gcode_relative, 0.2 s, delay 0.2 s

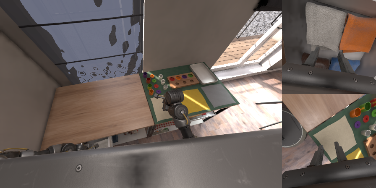R 427 -203 932, 24 3 -97, 95 -19 23, 33. L 196 377 657, 0 1 -100, -99 -14 0, 54. Base. Head -6 57. Camera 119 -7 1588, 54 -5 -84, -10 -99 0

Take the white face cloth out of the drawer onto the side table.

T2 G91 G1 X0.1 Y1.6 Z-19.2 A0.0 B0.0 C0.0 S57.4
